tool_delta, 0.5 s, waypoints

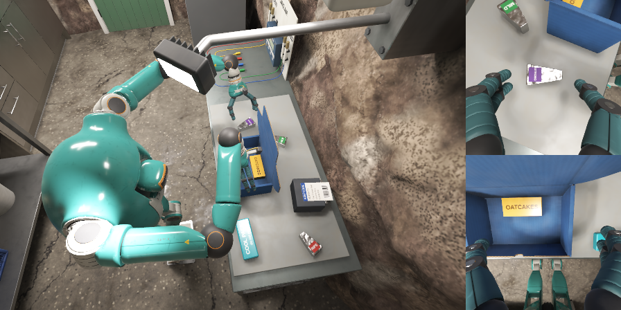R 25 854 445, 23 97 6, 18 1 -98, 126, tips 0 -92 135, 12 91 136, -12 91 136. L 24 906 776, 25 85 -46, -88 0 -48, 101, tips 0 60 146, 12 -58 147, -12 -59 147. Base. Camera 1005, -3 86 51, 100 3 0

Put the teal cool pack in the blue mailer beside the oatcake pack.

R466641503498500497500t500499499i500501499m500501499 L501500500500500500501t500499500i500500500m500500500 B500500500
